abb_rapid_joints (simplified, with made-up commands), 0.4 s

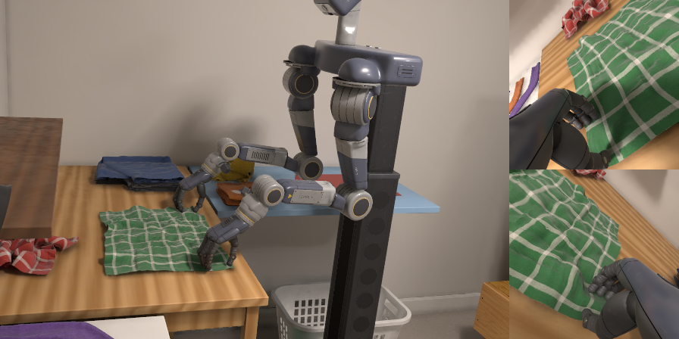R joints 4 -8 -7 105 -2 -60 1, 433 -177 835, 2 0 -100, 100 2 2, 27, tips 16 30 122, 21 70 124, 4 73 124, -12 73 122, -28 76 109. L joints 46 -11 -32 107 3 -61 -15, 424 231 835, 1 0 -100, -100 -3 -1, 48, tips 15 -15 124, 21 -78 125, 4 -78 125, -12 -77 122, -27 -80 109. Torso joints 654. Base. Camera 758 1594 1493, -28 -92 -27, -96 26 9
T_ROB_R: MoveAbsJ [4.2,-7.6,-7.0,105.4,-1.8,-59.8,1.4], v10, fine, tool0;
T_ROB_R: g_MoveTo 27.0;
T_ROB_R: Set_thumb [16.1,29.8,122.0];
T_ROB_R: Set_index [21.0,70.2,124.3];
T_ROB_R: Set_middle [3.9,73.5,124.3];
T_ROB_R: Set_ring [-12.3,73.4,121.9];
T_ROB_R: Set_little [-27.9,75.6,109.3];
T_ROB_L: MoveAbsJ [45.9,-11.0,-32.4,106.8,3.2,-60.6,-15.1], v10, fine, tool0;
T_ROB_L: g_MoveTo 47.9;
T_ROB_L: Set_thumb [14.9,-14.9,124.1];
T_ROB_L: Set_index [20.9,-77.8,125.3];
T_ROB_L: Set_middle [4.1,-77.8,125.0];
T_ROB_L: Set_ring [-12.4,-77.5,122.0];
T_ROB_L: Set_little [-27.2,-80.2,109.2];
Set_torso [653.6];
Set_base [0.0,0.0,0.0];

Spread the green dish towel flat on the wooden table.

T_ROB_R: MoveAbsJ [4.3,-9.3,-6.8,106.7,-1.7,-59.2,1.0], v30, fine, tool0;
T_ROB_R: g_MoveTo 45.7;
T_ROB_R: Set_thumb [15.4,16.0,124.8];
T_ROB_R: Set_index [21.0,77.3,125.6];
T_ROB_R: Set_middle [3.9,77.7,126.0];
T_ROB_R: Set_ring [-12.3,77.6,121.9];
T_ROB_R: Set_little [-27.8,79.5,109.4];
T_ROB_L: MoveAbsJ [45.9,-13.0,-31.2,108.1,3.3,-60.2,-16.8], v30, fine, tool0;
T_ROB_L: g_MoveTo 48.1;
T_ROB_L: Set_thumb [15.9,-14.9,124.1];
T_ROB_L: Set_index [20.9,-77.7,125.4];
T_ROB_L: Set_middle [4.1,-78.4,125.3];
T_ROB_L: Set_ring [-12.4,-77.7,122.0];
T_ROB_L: Set_little [-27.1,-80.3,109.1];
Set_base [0.1,0.0,0.0];
